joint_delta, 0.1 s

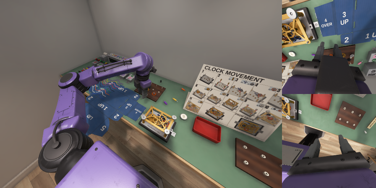R joints 152 58 69 108 75 142 -31, 370 -247 315, 0 0 -100, 46 -89 0, 62. L joints 93 61 102 112 -37 -129 -107, 459 246 118, -1 -1 -100, 42 91 -1, 32. Torso joints 671. Base. Head 32 46. Camera 118 43 538, 58 37 -72, 53 -85 0

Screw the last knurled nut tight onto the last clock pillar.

R500500500499500500499500 L470467497348425525436501 B500500500
